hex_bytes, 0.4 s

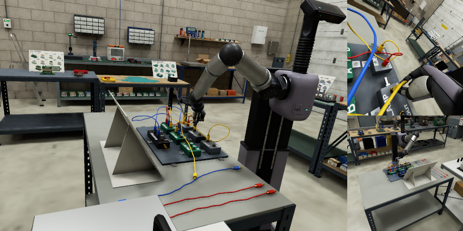R 156 410 1253, -13 99 10, 61 0 80, 0, tips 13 31 104, 13 48 105, 6 37 62, -8 34 55. Base. Camera 503, 2 29 96, 100 -8 0

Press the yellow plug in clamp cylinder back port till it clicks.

7C88038E0800800800FFF80E89F7B98207697B78027FF7C88007FE7DC800800800
